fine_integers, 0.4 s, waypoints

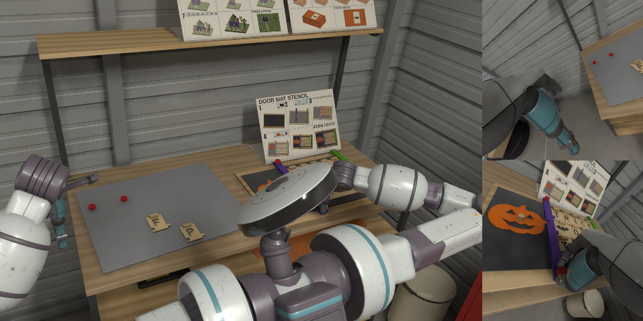R 532 -450 50, 2 0 -100, 85 -53 2, 14, tips 20 40 153, 31 76 154, 6 73 153. L 455 476 303, 0 1 -100, -97 -26 0, 119, tips 21 14 152, 30 -130 154, 6 -130 154. Base. Camera -449 439 1021, 75 -40 -53, -44 -90 6
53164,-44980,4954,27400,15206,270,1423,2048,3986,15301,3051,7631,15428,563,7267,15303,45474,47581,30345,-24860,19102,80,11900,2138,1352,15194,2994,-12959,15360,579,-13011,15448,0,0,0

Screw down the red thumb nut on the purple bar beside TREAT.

53268,-45022,4947,27393,15202,7,1647,2041,3902,15298,3110,7770,15438,564,7370,15303,45500,47597,30326,-24863,19104,82,11900,2137,1351,15194,2994,-12958,15361,579,-13009,15449,-16,12,2
